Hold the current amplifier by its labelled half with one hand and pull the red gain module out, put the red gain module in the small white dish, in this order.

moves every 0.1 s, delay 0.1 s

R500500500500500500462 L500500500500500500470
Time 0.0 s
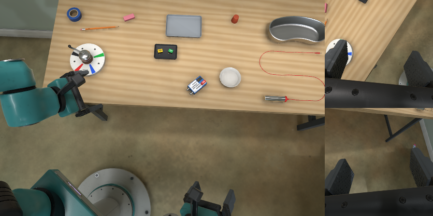C576 R540676236553554565579441484094 L449669306553572545536529411094

R500502508500498502500 L506503502
R501505520500496505500 L516507504499500500500
R503509534499493509500 L527511508498499500500
R504511546499490512500 L535514511497498499500
R504513553499489513500 L541518513497498499500
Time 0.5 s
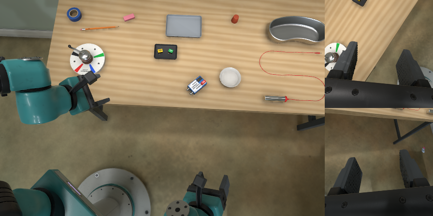C576 R541679247542559569586449491059 L457672309552573544537527411064

R503512553499488513500 L541518513498498498500
R504513554499488513500 L542517513499497498500
R504512554499488513500 L541517512499497497500
R503512554499488513500 L541519513499496497500
R503512554500487512500 L540519513500496496500
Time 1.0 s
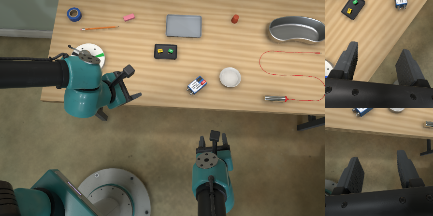C576 R544686276511568573595472511056 L480682316553572544543522412064

R504513553500487511500 L540519513500496496500
R504513553500487511500 L540520513500495495500
R504514554500487510500 L540522513499495494500
R504515553500488509500 L539521512499495494500
R504516552500487508500 L539522513500495494500
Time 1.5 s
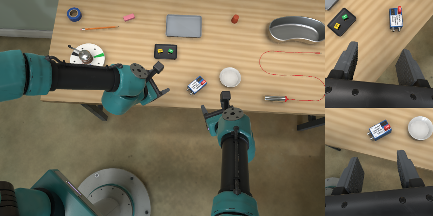C576 R546695307478567570593493536056 L504695324555568548553516417064

R504516551501487508500 L539523512500495493500
R505518552501487507500 L539525512499495492500
R505518551502488505500 L537524512499495492500
R504518548503489504500 L534524511498496492500
R504517543504490503500 L530522510498497492500
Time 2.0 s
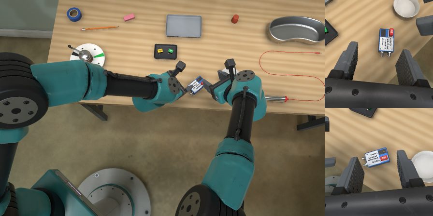C576 R548703331456563564583502555056 L523707329559562551561507421064

R503514534504492501500 L523518508499497493500
R502510524503495500500 L516512506500498495500
R501505515 L509507503500499497500
R501503506501499500500
R501500501501500500500 L500500500
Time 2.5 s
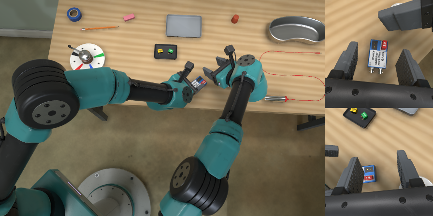C576 R550709345449560561577500564056 L532714332563557552564500423064

hold
R500500500500500500472
R498503497 L500504499
R495510493 L500511498500499500500
R490517488 L502521497
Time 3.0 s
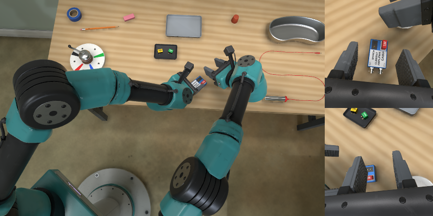C576 R549710344448560561577500564039 L532715332563557553564500423064

R484524484 L504530498499499500500
R484525485 L504531500
R489522491 L503523502
R495518497 L502516502
R498515499 L502513501501500501492
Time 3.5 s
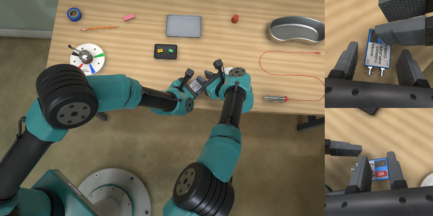C576 R543722338448559562577500564028 L534729332562557553565499424064

R500511500 L501510500
R500507500 L500507500500500500500
hold
L500501500
L500500500500500500460
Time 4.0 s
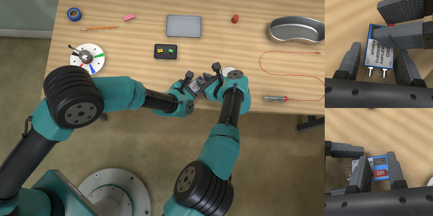C576 R542726338448559562577500564028 L534733332562558553565500424056

L500500500500500500460
L500500500500500500460
R500501500 L500500500500500500490
L500500500500500500490
L500500500500500500490
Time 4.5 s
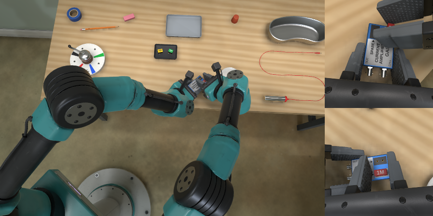C576 R542727338448559562577500564028 L534733332562558553565500424044

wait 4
R499499501500499499495
R499499502500499499472
hold
R500500500
hold
hold
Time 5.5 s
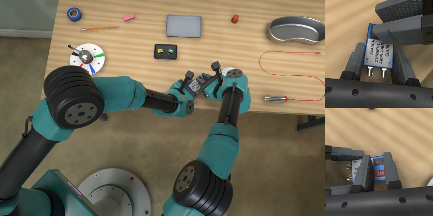C576 R542726338448560561576500565018 L534733332562558553565500424044

R500498500
R500496500
R500492500
R500489500
R501486501
R503486503
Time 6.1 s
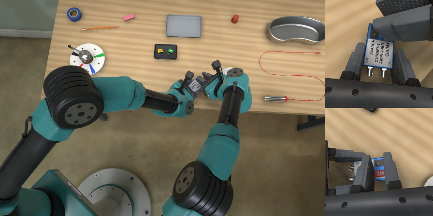C576 R542723338448560561576500565018 L534733332562557553565500424044

R506488505
R507492506
R505496504
hold
hold
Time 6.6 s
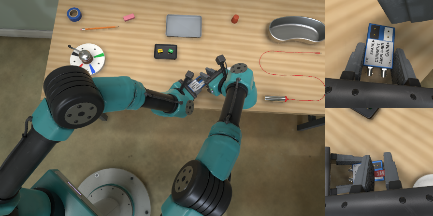C576 R545718340448560561576500565018 L534733332562558553565500424044

hold
R509498502501503500500
R520495505502507500500
R532496509503511500500
R540499512503514500500
R544507512503516500500
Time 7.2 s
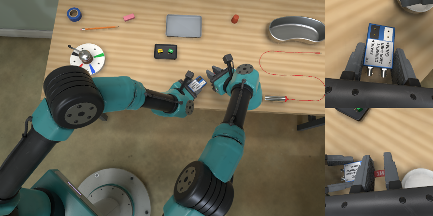C576 R555717343456558568583498555018 L534733332562557553565500424044

R542514511503516500500
R531520509502513501500
R520522506501510502500
R511520503500507502500
R505515501500505501500
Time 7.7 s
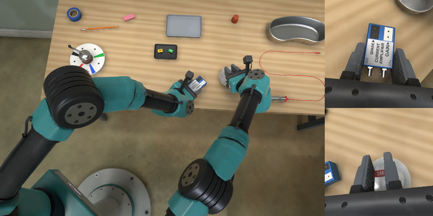C576 R571724347471555578593498536018 L534733332562558553565500424044

R502510500499503501500
R501506500
R500503500
hold
hold
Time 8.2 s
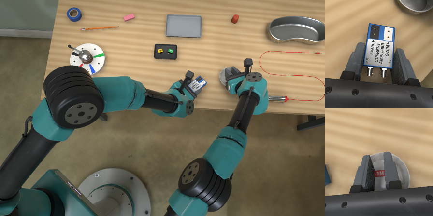C576 R573730347474556579595500531018 L534733332562558553565500424044

hold
R500500500500500500515 L500500500500500500515
hold
hold
hold
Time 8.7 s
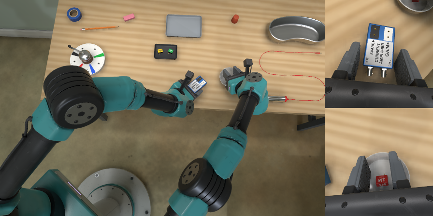C576 R573730347474556579595500531033 L534733332562558553565500424059

R500496500500500500515 L500496499500500500515
R500488499 L499488499
R502476494500500500521 L495477496500500500521
R504466488 L490466492
R506459481500500500521 L485459487500500500511
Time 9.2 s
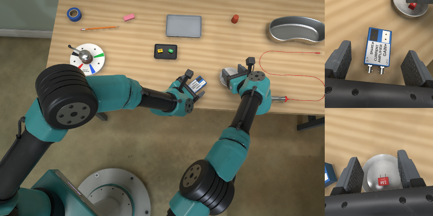C576 R573722346474555579595500531062 L533726331562557553565500424088

R508461476 L481461483
R509467474500500500521 L481467482
R507477478 L483477486
R504487486 L489487491
R502495494 L495495496
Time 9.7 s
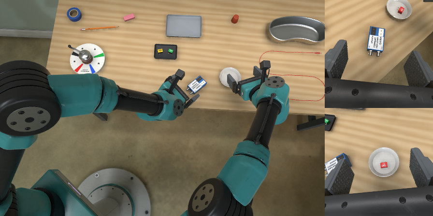C576 R577705334475555579595500531093 L523708323562557553565500424094

hold
hold
hold
hold
hold
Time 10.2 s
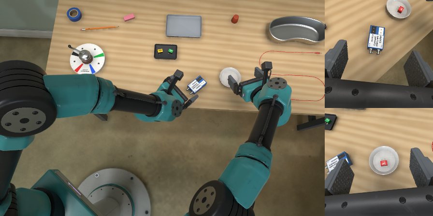C576 R577705333474555579595500531093 L523708322562557553565500424094

hold
hold
hold
hold
hold
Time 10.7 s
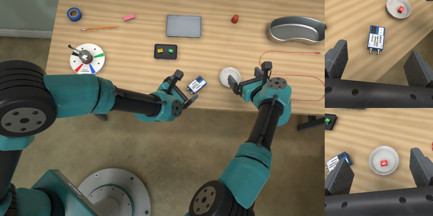C576 R577705333474555579595500531093 L523708322562557553565500424094

done
